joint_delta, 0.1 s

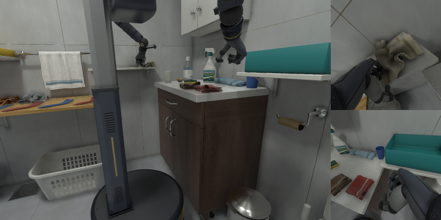R joints -21 74 -22 122 38 -19 71, 369 -248 1003, -2 60 -80, 99 -8 -9, 18, tips 17 24 106, 17 70 108, 7 43 74, -10 41 66, -22 39 60. L joints 78 100 -124 110 30 -68 131, 258 626 996, 0 7 -100, 1 -100 -7, 20, tips 17 -21 106, 17 -70 107, 6 -44 75, -10 -40 66, -21 -39 59. Torso joints 901. Base. Camera -162 -812 1000, 38 89 -26, 91 -41 -3

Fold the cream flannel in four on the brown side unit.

R501499500500500499500500t500500500i500500500m500500499r500500500l500500500 L499501500495502506497492t501493499i501506499m500500497r500500497l500499498 B500500500
